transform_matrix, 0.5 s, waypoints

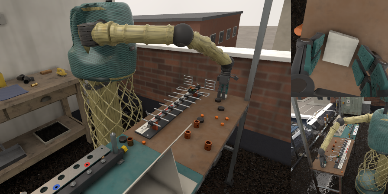R 775 285 35, 0 0 -100, -11 -99 0, 65. Base. Camera 888 -1019 616, -46 77 -44, 87 49 -5
matrix: 0.994 -0.112 -0.002 0.775 -0.112 -0.994 -0.005 0.285 -0.001 0.005 -1.000 0.035; gripper: 0.065
base: 0.000 0.000 0.000

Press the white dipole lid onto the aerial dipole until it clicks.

matrix: 0.994 -0.112 0.002 0.776 -0.112 -0.994 -0.004 0.285 0.003 0.004 -1.000 0.022
